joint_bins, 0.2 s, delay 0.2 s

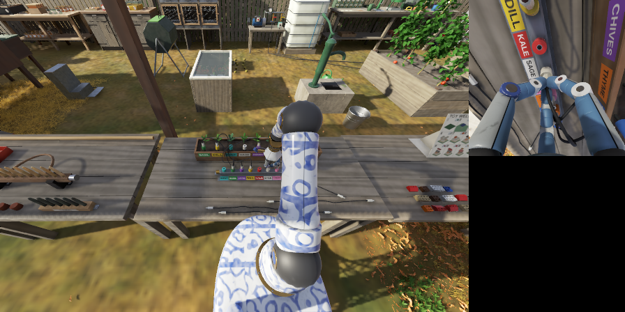R joints 2 45 -6 100 8 35 29, 540 -52 91, 2 0 -100, 75 -66 1, 3, tips 0 -8 146, 7 3 146, -11 6 146. Torso joints 587. Base. Head 0 51. Camera 14 151 825, 63 0 -78, 0 -100 0

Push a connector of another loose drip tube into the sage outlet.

128 125 127 129 128 131 128 26 128 122 129 135 132 130 123 130 130 128 128 128 128 128 128
